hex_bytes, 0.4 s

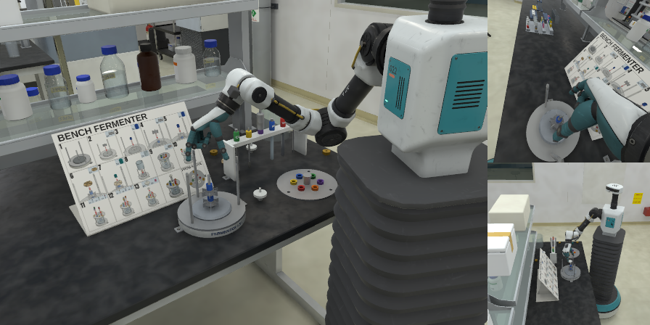R -122 509 1018, 0 94 -35, -100 0 0, 63, tips 15 -8 124, 15 96 126, 6 43 74, -10 40 66, -21 39 60. Base. Camera 710, -2 46 89, 100 4 0

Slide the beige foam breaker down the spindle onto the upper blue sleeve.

61D7D465F84D5726A781D8018347F68017EC800800800800800800800800800800800800800
